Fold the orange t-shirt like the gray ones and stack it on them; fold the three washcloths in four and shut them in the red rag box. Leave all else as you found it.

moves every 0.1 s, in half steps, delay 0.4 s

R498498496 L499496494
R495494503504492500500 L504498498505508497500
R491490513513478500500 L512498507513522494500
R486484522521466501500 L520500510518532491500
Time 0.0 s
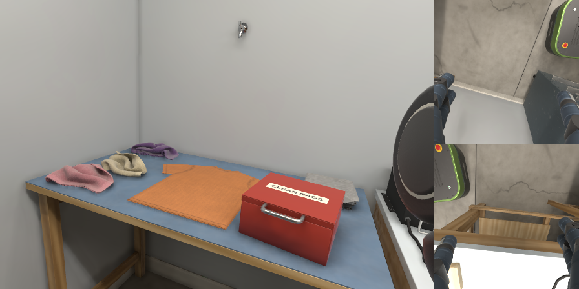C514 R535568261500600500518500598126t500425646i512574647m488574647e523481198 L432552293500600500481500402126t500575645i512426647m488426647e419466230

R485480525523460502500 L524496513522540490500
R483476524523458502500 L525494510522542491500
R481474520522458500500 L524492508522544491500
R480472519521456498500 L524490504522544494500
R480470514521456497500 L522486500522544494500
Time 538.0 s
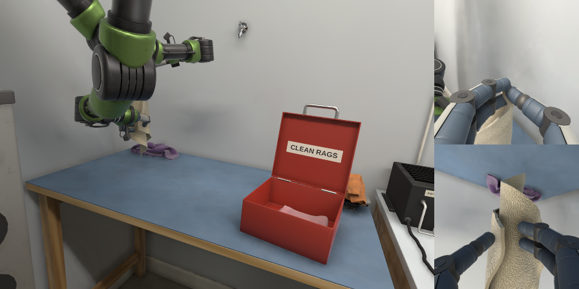C514 R430556494509544589404528496029t500477645i512522646m488523646e457507378 L432497507408531477471483594000t500507645i512496647m488497647e426484443

hold
hold
hold
hold
hold
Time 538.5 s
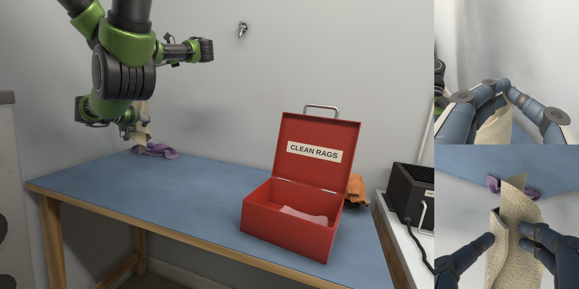C514 R430556494509544589404528496029t500477645i512522646m488523646e457507378 L432498507408531477471483594000t500507645i512496647m488497647e426484443

hold
hold
hold
hold
hold
hold
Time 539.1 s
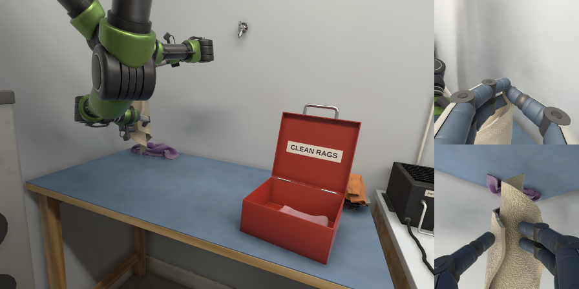C514 R430556494509544589404528496029t500477645i512522646m488523646e457507378 L432497507408531477471483594000t500507645i512496647m488497647e426484443

hold
hold
hold
hold
hold
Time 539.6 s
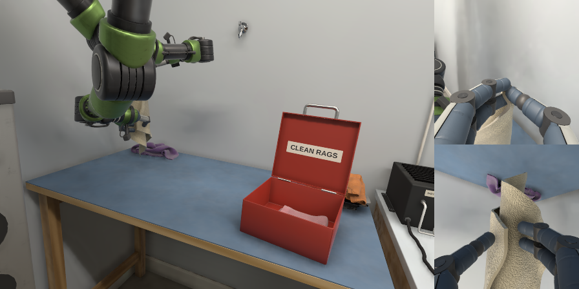C514 R430556494509544589404528496029t500477645i512522646m488523646e457507378 L432497507408531477471483594000t500507645i512496647m488497647e426484443

hold
hold
hold
hold
hold
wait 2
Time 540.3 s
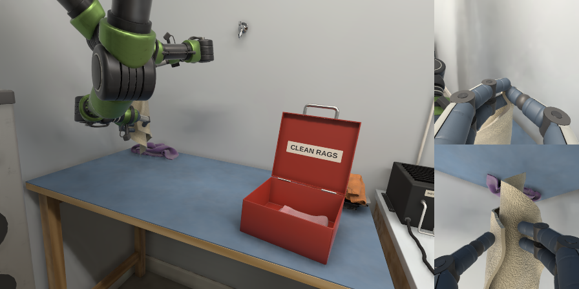C514 R430556494509544589404528496029t500477645i512522646m488523646e457507378 L432498507408531477471483594000t500507645i512496647m488497647e426484443

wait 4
Rt500503500i500496500m500496500
hold
Rt500503500i500495500m500495500
Rt500503500i500495500m500495500
Rt500503500i500496500m500496500
Rt500503501i500495500m500495500
Rt500503501i500495500m500495500
Rt500504500m500495500
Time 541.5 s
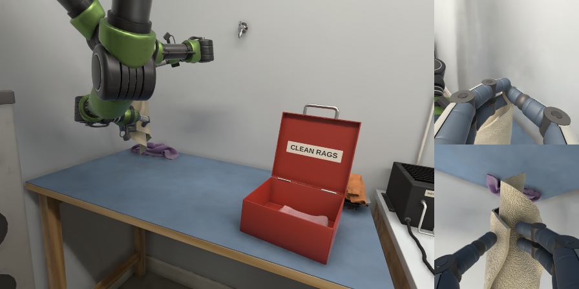C514 R430556494509544589404528496022t500479645i512518646m488519646e457507378 L432498507408531477471483594000t500507645i512496647m488497647e426484443

Rt500505500i500495500m500495500
Rt500505500i500495500m500495500
Rt500505500i500495500m500495500
Rt500505500i500495500m500495500
Rt500506500i500495500m500494500
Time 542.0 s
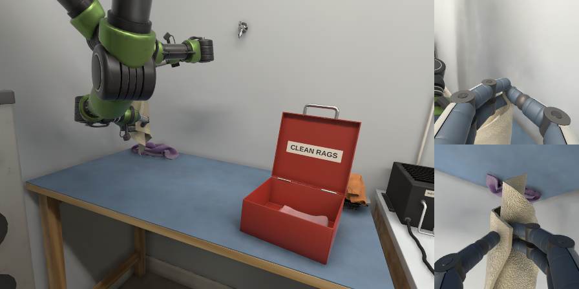C514 R430556494509544589404528496011t500484645i512512646m488512647e457507378 L432498507408531477471483594000t500507645i512496647m488497647e426484443

Rt500507499i500494499m500493499
Rt500502499i500493500m500492499
Rt500508497i500495498m500493497
Rt500518492i500488494m500486493
Rt500528486i500482490m500479489
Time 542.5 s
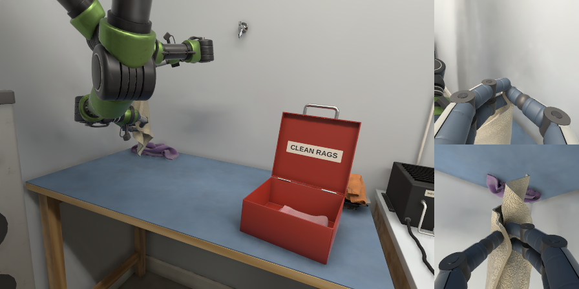C514 R430556494509544589404528496003t500488647i512507647m488509648e457507378 L432498507408531477471483594000t500507645i512496647m488497647e426484443

Rt500530483i500479488m500477487
hold
hold
hold
hold
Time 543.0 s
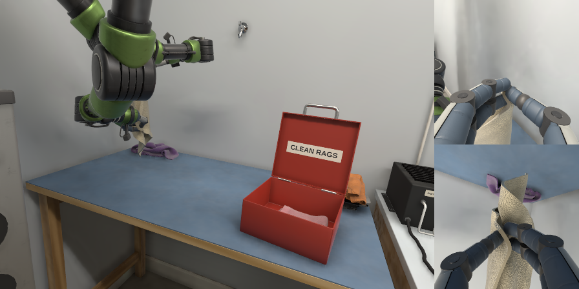C514 R430556494509544589404528496000t500489647i512505647m488507648e457507378 L432498507408531477471483594000t500507645i512496647m488497647e426484443

hold
hold
hold
hold
hold
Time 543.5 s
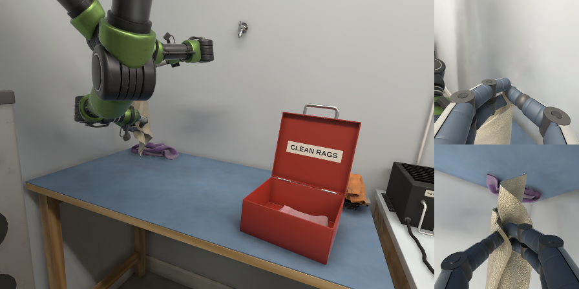C514 R430556494509544589404528495000t500489647i512505647m488507648e457507378 L432498507408531477471483594000t500507645i512496647m488497647e426484443

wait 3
R503490483505498502500 L498492496505500496500
R506480471509494505500 L497488495508500489500
R512474461513490505500 L498484492514502482500
R517472461513488505500 L497482490517504476500
R520472464513484500500 L497480488520506472500
R525474468513480498500 L497478488521508470500
R526474472513476496500 L495480489520510468500
R528476475513474494500 L495480489519510466500
R522482481 L496486491515508475500
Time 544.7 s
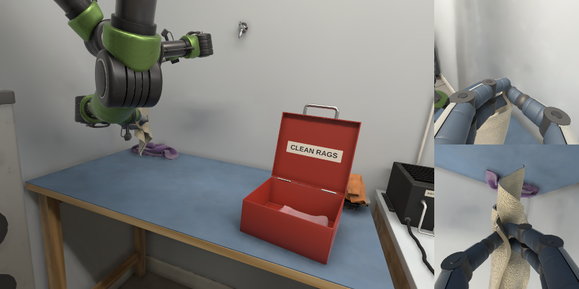C514 R432552489503539592404526492000t500489647i512505647m488508648e464510369 L431496506411542481471479593000t500507645i512496647m488497647e424487441

R512488488505488496500
R504494494
R501498497502498499500
hold
hold
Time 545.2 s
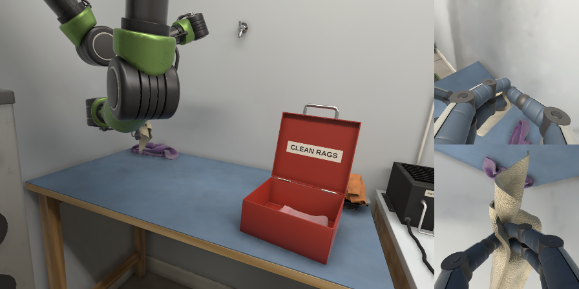C514 R436547484490532594406529480000t500490646i512505647m488508648e473513359 L431493505421561493471473592000t500507645i512496647m488497647e420492437

hold
hold
L500498496
hold
L501498497
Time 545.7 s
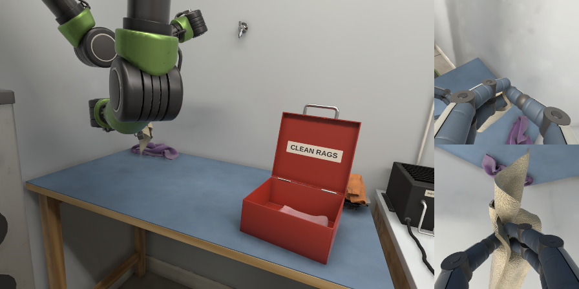C514 R437547484489531594407530479000t500490646i512505647m488508648e473513358 L431493505421562494471473592000t500507645i512496647m488497647e420492437

L501498497
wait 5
R495502504497504499500
R492504511496508500500
R486506518493510499500
R485508523491514500500
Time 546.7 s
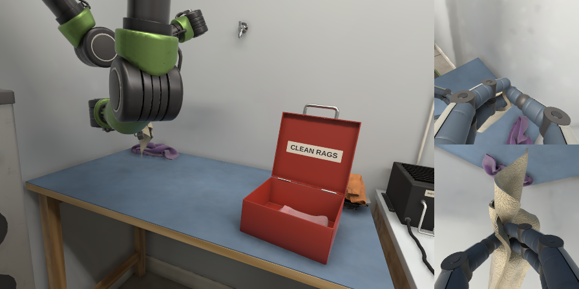C514 R437547484489531594407530479000t500490646i512505647m488508648e473513358 L431492505421562494471473592000t500507645i512496647m488497647e420492437

R482508527491514500500
R482508527489516501500
R484508521489514501500
R486506518491512500500
R490504512
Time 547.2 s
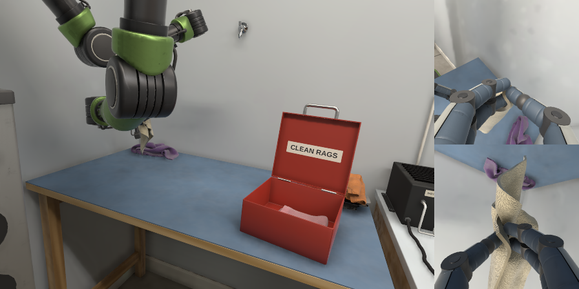C514 R435548488495536593406529484000t500489646i512505647m488508648e468512364 L431492505421562494471473592000t500507645i512496647m488497647e420492437

hold
hold
R501498497500502500500
R501498497
hold
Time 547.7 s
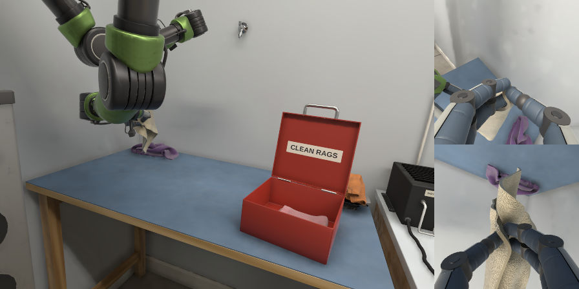C514 R432550492502540591405528490000t500489646i512505647m488508648e463510371 L431493505421562494471473592000t500507645i512496647m488497647e420492437

hold
hold
hold
hold
R502500499
hold
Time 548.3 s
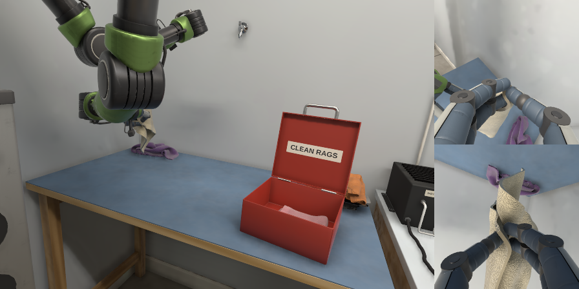C514 R432550492503540591405528490000t500489646i512504647m488508648e463510371 L431493505421562494471473592000t500507645i512496647m488497647e420492437

hold
hold
hold
hold
hold
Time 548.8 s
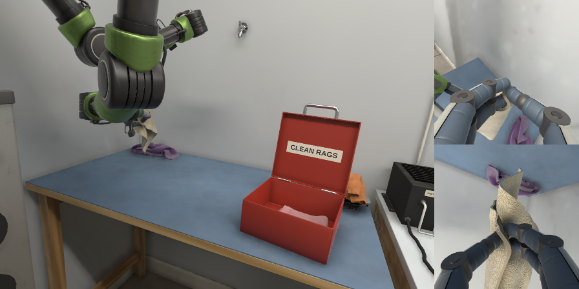C514 R433550492503540591405528490000t500489646i512504647m488508648e463510371 L431493505421562494471473592000t500507645i512496647m488497647e420492437

hold
Rt500527485i500481490m500478489
Rt500516491i500491494m500488493
Rt500501497i500504498m500501497
Rt500494499i500511500m500508499
Rt500493499i500512500m500509499
Rt500493501i500510501m500508500
Rt500497500i500504500m500503500
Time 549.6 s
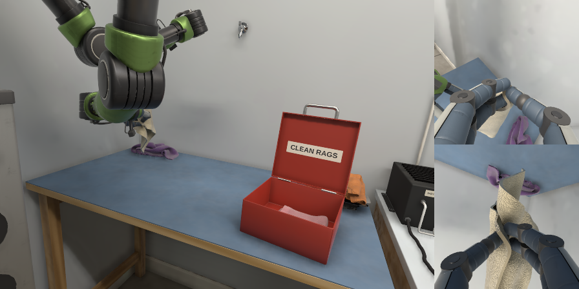C514 R433550492503540591405528490001t500489646i512506646m488509647e463510371 L431493505421562494471473592000t500507645i512496647m488497647e420492437

hold
Ri500499500
hold
hold
hold
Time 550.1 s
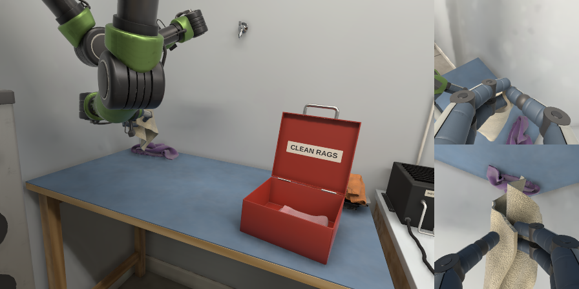C514 R433550492503540591405528490018t500482645i512517647m488517646e463510371 L431492505421562494471473592000t500507645i512496647m488497647e420492437

hold
hold
hold
hold
hold
